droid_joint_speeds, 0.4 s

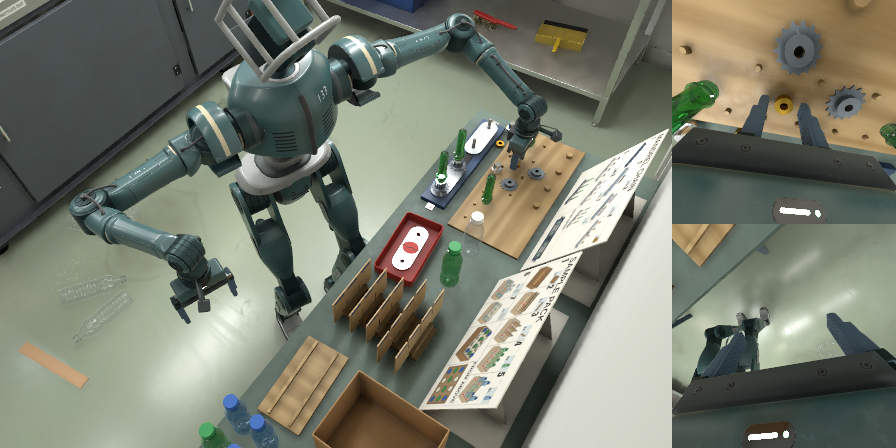R joints 66 87 -55 114 -87 100 -153, 356 -419 199, 0 0 -100, 0 -100 0, 110. L joints 79 87 -100 83 92 -69 16, 358 579 30, -1 0 -100, 34 -94 0, 40. Torso joints 430. Base. Camera 1089 -482 1350, -52 29 -80, 56 83 -6

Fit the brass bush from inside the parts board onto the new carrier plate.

[0.00, 0.00, 0.00, 0.00, 0.00, 0.00, 0.00, 0.00, -0.03, -0.02, -0.02, -0.02, 0.01, 0.05, -0.01, 0.63, 0.000, 0.000, 0.000, 0.000]
